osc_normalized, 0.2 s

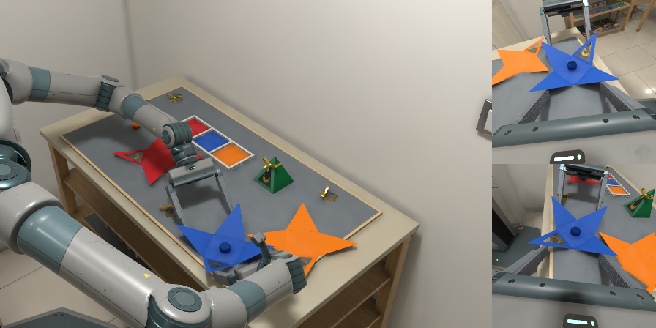R 561 -288 34, -6 76 -65, 100 8 0, 128. L 548 -104 35, 6 -76 -64, -100 -8 0, 128. Base. Camera 148 -1164 1115, 34 71 -61, 91 -42 2

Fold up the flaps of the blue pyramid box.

[-0.008, 0.041, 0.031, 0.065, 0.003, -0.013, -1.00, 0.003, -0.043, 0.028, -0.079, -0.008, 0.004, -1.00, 0.000, 0.000, 0.000]
